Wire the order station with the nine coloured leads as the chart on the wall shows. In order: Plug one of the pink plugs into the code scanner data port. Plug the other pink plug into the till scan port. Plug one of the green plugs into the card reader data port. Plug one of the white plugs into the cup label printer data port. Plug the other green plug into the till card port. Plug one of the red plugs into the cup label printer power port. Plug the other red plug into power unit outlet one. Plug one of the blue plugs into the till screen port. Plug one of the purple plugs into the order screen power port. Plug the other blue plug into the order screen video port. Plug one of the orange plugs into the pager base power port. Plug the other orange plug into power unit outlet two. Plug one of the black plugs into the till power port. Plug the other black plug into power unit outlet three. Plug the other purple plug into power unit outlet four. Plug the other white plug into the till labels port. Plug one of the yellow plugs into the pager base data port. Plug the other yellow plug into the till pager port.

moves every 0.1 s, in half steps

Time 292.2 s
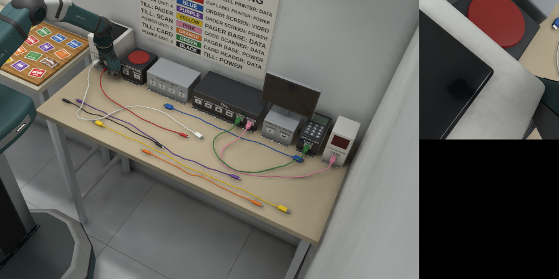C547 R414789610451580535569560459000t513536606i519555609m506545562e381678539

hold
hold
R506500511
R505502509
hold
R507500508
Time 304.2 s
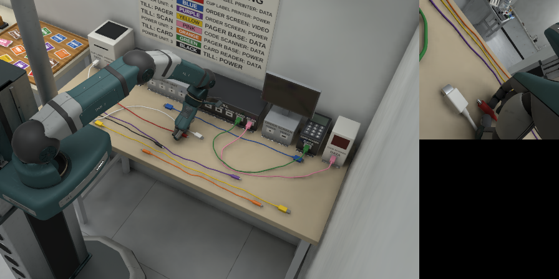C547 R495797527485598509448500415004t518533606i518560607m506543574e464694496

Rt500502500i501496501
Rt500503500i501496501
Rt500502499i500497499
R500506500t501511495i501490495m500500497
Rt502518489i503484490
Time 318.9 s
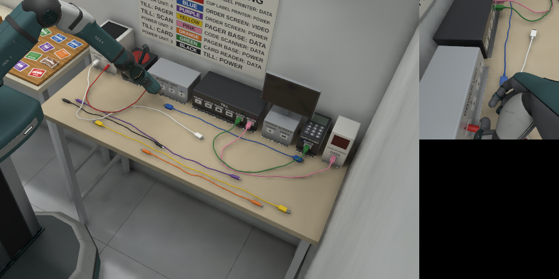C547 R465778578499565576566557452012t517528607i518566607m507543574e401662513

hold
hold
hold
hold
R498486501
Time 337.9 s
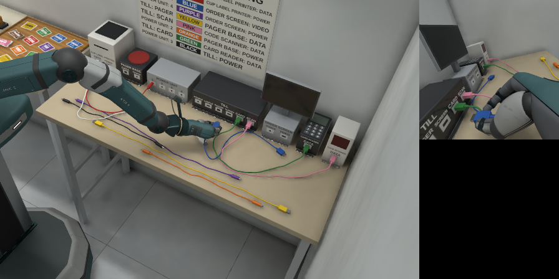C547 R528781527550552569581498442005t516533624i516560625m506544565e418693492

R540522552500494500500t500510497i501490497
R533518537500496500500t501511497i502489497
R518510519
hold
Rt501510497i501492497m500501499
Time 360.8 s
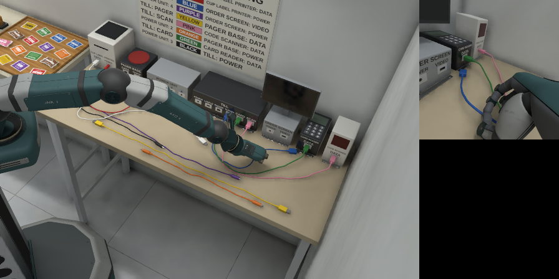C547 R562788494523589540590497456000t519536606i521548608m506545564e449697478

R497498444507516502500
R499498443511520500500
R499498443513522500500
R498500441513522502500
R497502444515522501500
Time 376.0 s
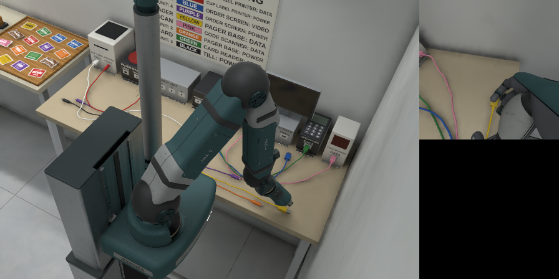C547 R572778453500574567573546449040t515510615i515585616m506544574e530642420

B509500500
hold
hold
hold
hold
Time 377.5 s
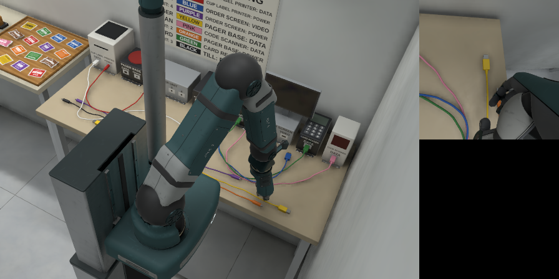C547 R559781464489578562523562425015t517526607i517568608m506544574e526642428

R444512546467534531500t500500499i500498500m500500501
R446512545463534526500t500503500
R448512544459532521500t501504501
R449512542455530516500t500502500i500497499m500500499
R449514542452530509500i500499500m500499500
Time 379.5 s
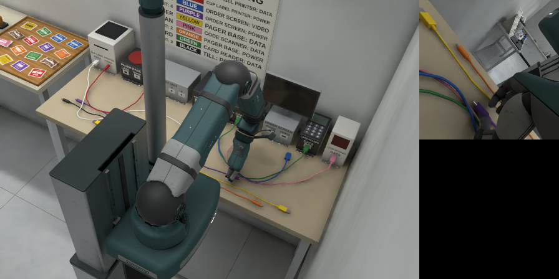C547 R542794479490599504460500409012t517528607i518565607m506544575e526671459

R500514500
R499508498500500500500
hold
R498500501t500500499
hold
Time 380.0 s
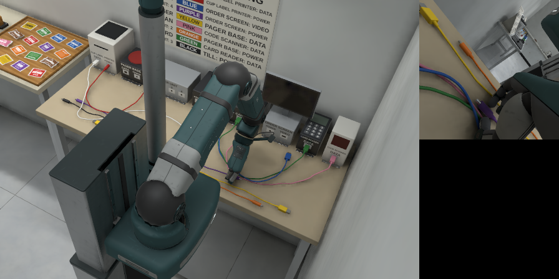C547 R542796479490599505460500408012t517528607i518565607m506544575e527672459

hold
hold
Rt500505500i500496500
hold
Ri500496500
Ri500495500
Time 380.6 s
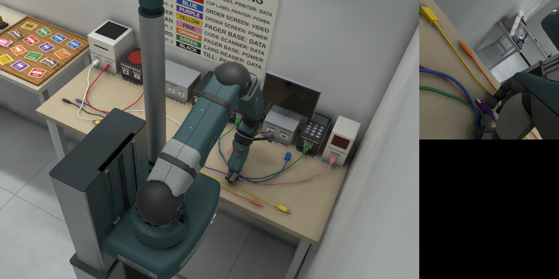C547 R542796479490599505460500408006t517532606i518562607m506544575e527672460

hold
Rt500498500i500495500
Rt500496500i500495500
Rt500499500i500499500
Rt500503499i500499499m500500498
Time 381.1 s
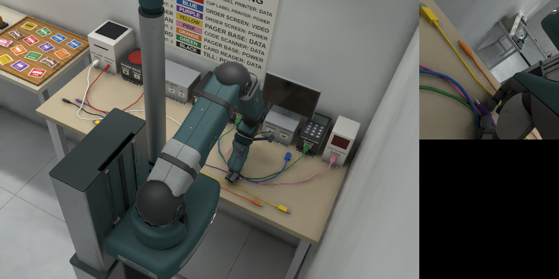C547 R542796479490599505460500408004t517531606i518557608m506544575e527672460

Rm500500497
Ri500499499m500500497
Rm500500497
R500496500m500500497
R500486500i500498500m500500497
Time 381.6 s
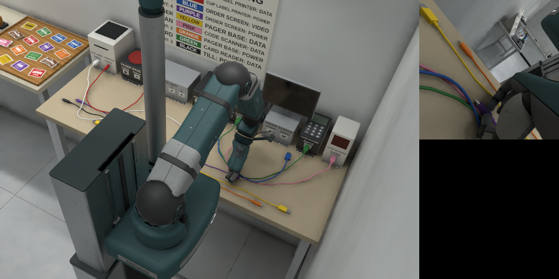C547 R542795479490599505460500408002t517534606i519557607m507544570e527672459

R499482496
R497484491
R498496488500502500500t501502500
R498510488
R497520491
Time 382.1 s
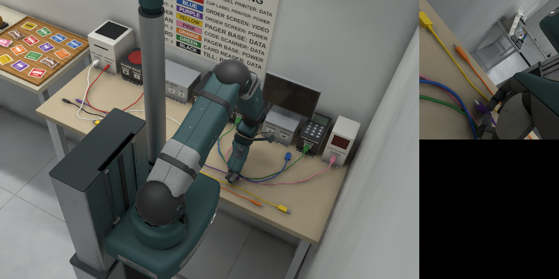C547 R541795477490599505459500409002t518534606i518557608m507544569e526670458

R499520496t500503499i500497499
R499514498
R499510498
R500508500
R500508500
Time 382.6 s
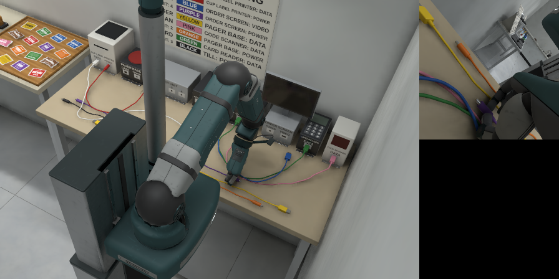C547 R541797477491599505459500409000t518534606i519556608m507544569e527672459

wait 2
Rt501507498i501493497
Rt502513494i503487493m500500499
Rt502516492i503486491m500500498
Ri503485491m500500497
Rt502516491
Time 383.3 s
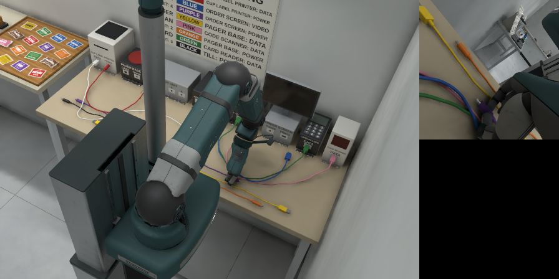C547 R541797477491599505459500409000t518535606i519556607m507544567e527672459

Rt502517491i503484490m500501498
hold
Rt502518490m500501499
R502502499i503483489m500500499
R501496497
R501486497t502519489i503482488m500500499
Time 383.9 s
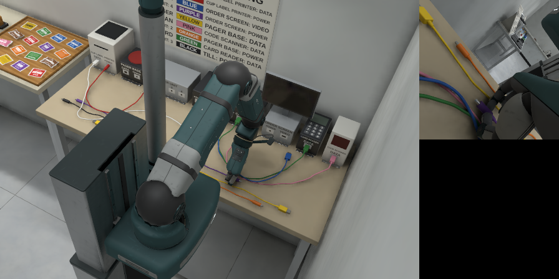C547 R541796477491599505459500409000t518535606i519556608m507545564e527671459

R500478500t503520488i504481487
R500474500
R500474500
R500484500
R500494500
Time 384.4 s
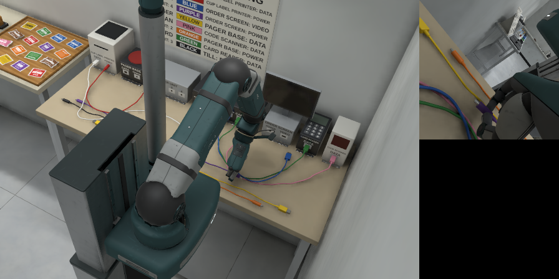C547 R541791477490599505459500409000t518535606i519555608m507545564e526667457

hold
hold
R509486495506500498500
R519472489514502497500
R537466478521504494500
R552466468528504490500
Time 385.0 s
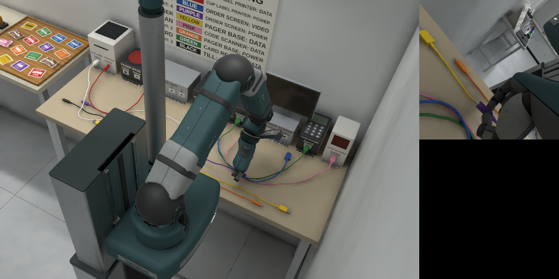C547 R547785474494598517458513410000t518535606i519555608m507545564e526660451

R566472464531506487500
R569478462531506485500
R569486462529506481500
R569494462529504479500
R569496462525504476500
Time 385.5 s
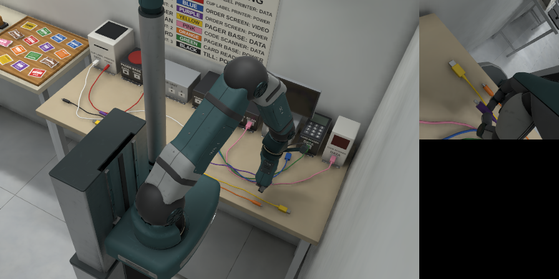C547 R567781464511589543459544420000t518535606i519555608m507545564e531649434

R569498462525504474500
R570502464522502473500
R570506464520502472500
R569512462519500470500
R567520463516498469500
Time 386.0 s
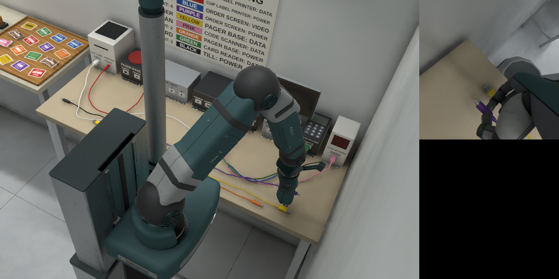C547 R585781455531575558471565430000t518535606i519555608m507545564e536647424

R559524468511498473500
R546524473509500478500
R525516482505500485500
hold
hold
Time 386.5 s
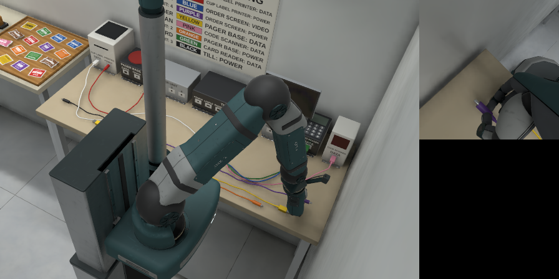C547 R596785450542565563483574435000t518535606i519555608m507545564e541651421

R502500499
R502498499
R497480503498496501500
R493460509498490501500
R489440517496482499500
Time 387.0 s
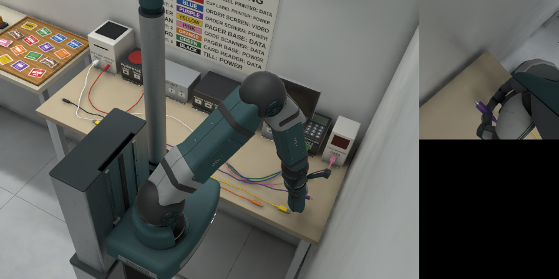C547 R595780451539566564486573433000t518535606i519555608m507545564e539648420

R485422524496476499500
R482406532494468500500
R475398543491462499500
R467406556491456499500
R459422570491452499500
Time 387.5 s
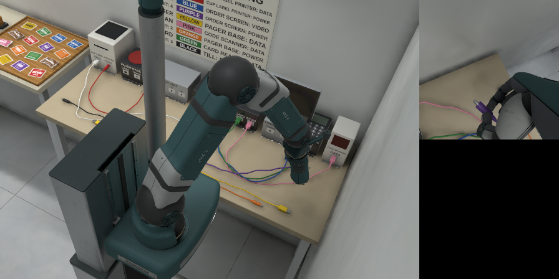C547 R587755462517570569511569428000t518536606i519555608m507545564e522635416

R455450582493450498500
R450474590493450498500
R447500594493448498500
R446520592493448498500
R449546589493450498500
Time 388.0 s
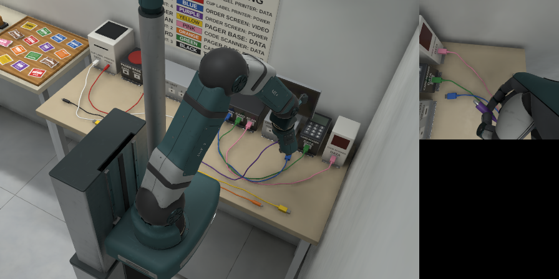C547 R573753485485575565545564437000t518536606i519555608m507545564e517636422

R453568581493450498500
R462592567495454498500
R471608555495458498500
R480612552495460498500
R492604554497464497500
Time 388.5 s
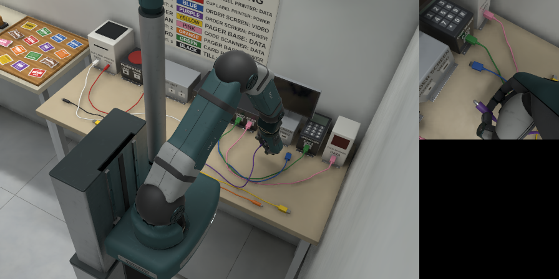C547 R565776500464578550566560455000t518536606i519555608m507545564e526650441

R507578561497472497500
R521548565499482498500
R526526559499488498500
R523514547
R516506526502498499500
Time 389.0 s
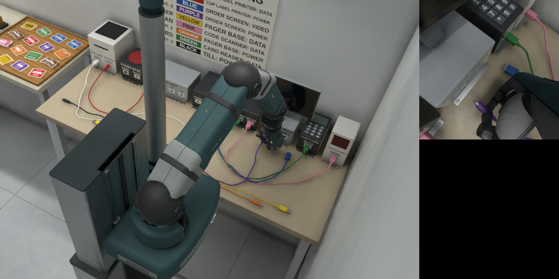C547 R569789515457580542574558465000t518536606i519555608m507545564e531666452

hold
hold
hold
R500500500500500500500
hold
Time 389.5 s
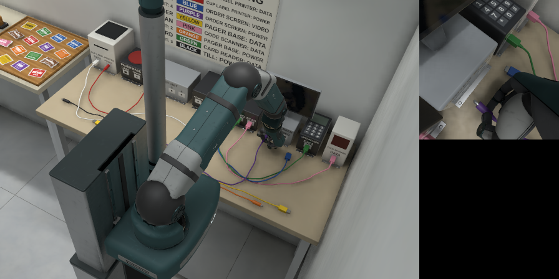C547 R570789516457580542574558466000t518536606i519555608m507545564e532667453

R500500500
R504502505
R507502512500498500500
R507504514
R507504514
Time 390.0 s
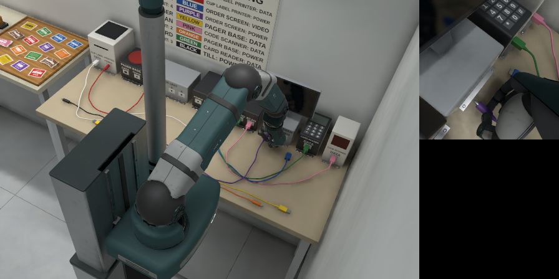C547 R571790519456580541574558466000t518536606i519555608m507545564e532669454

R507502512
R509498512
R506496511
R505496509
R502498506t501519488i504481486m500500499
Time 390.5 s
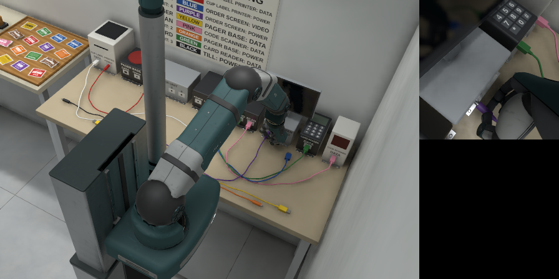C547 R573790521456580541574558466000t518536606i519555608m507545564e533671455

R499502504
R499504503
R500506500
R502504499
R502500499
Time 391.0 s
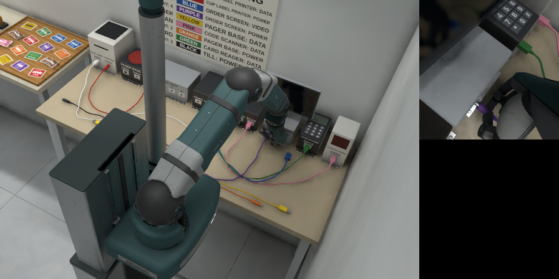C547 R573791521457580542574558466000t517536606i519556608m507545563e533672455

R502496499
R502494499
R501492502
R499494503
R499498503
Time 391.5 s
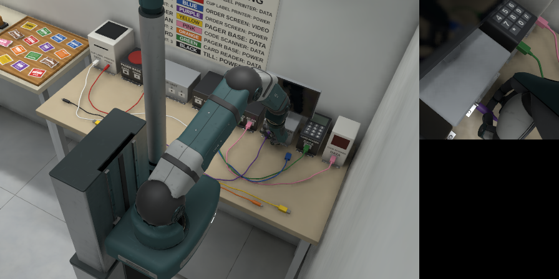C547 R573790521456580541574558466000t517536606i519556608m507545563e533672455

R499502503
R502502506
R502500506
hold
hold
R501492504
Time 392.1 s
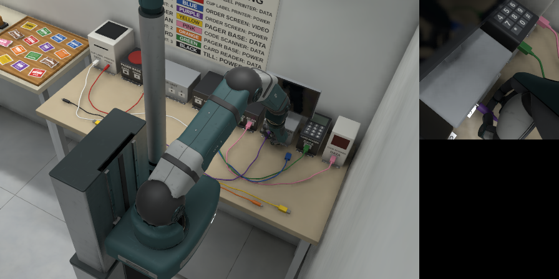C547 R574790522457580542574558466000t516536606i519556608m507545563e533672455

R501488504
R502490506
R503494509
R504496511
R504496511
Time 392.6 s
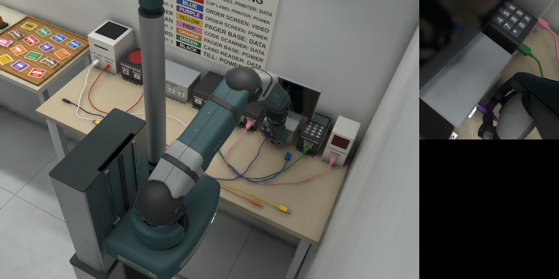C547 R574789522456580541574558466000t516536606i519556608m507545563e533672455

Rt504519488
hold
hold
R505496509
hold
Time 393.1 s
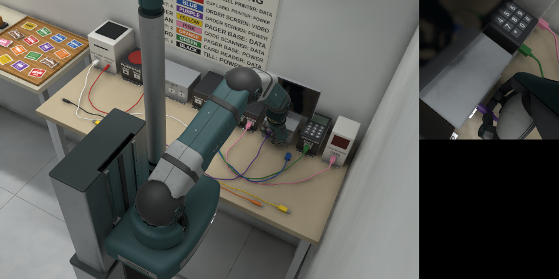C547 R574789522456580541574558466000t516536606i519556608m507545563e533672455

R507496508
R509494507
R507492508
R505490509
R503490509
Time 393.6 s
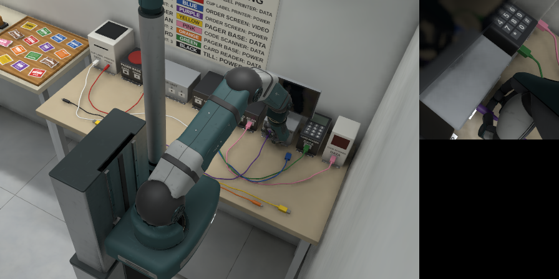C547 R574789522456580541574558466000t516536606i519556609m507545563e533672455

R502490510
R500492513502498499500
R500496513
R500498513
R502500512
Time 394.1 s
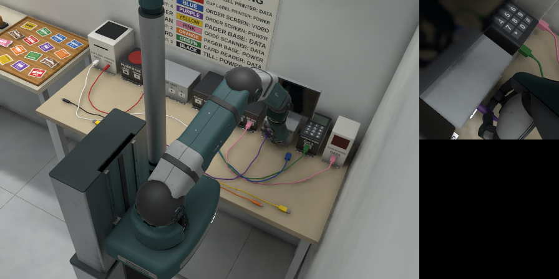C547 R574789523456580541574558466000t516536606i519556609m507545563e533672455

R504500511
R506498511
R506496511
R505494509
R502494506
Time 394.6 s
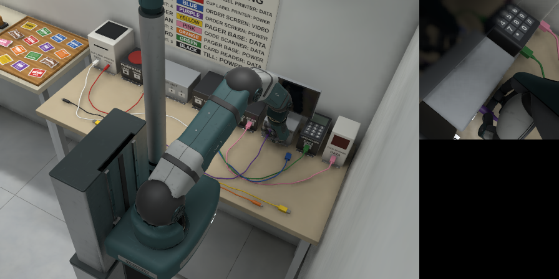C547 R575789523456580541574558466000t516536606i519556609m507545563e533673455

hold
hold
R500500500500500500500
hold
hold
Rt504519488i504481485
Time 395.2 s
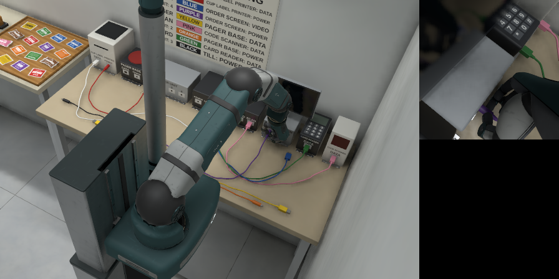C547 R575789523456580541574558466000t517536606i519556609m507545563e533673455

R500500500
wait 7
Rt504516491i504484489
Rt501506497i501493496
Rt500499500i500501500
Rt500497500i500503500
Rt500495501i500505500
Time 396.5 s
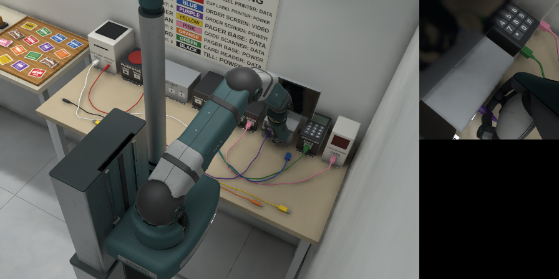C547 R575789523456580541574558466003t517534606i518558609m507545563e533673455

Rt500491501i499511499m500499505
Rt500492501i499509499m500499506
Rt500497499i499505499m500500507
Rm500500506
Ri500499500m499500505
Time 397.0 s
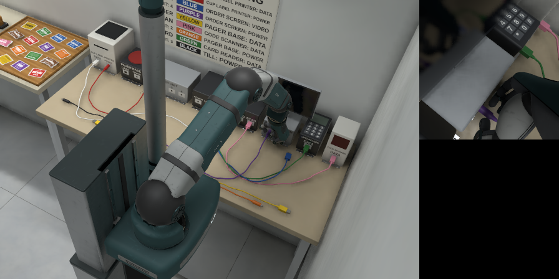C547 R575789523456580541574558466013t517527606i517567608m507544571e533673455

Rm499500504
hold
Rm500500501
R499498498
R507482495502500499500
R516466492503502497500
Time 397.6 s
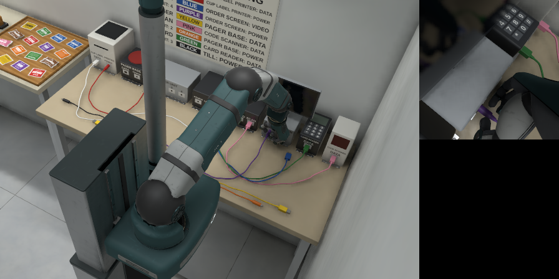C547 R575788523456580541574558466013t517528606i517566608m506544574e533672455

R532462476505506496500
R546468458506512494500
R562478442510516492500
R574488429513520489500
R582492421514520486500
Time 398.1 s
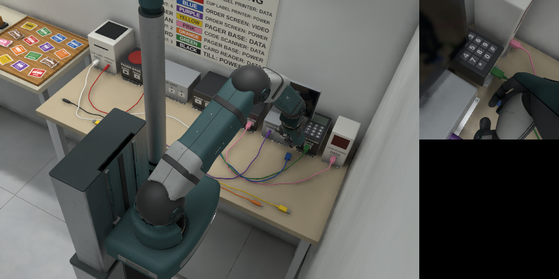C547 R587780513466579551574556463013t517528606i517566608m506544574e537664446

R585494418514522484500
R586494420512522485500
R584494421512520485500
R577494425510518486500
R569496432508518487500
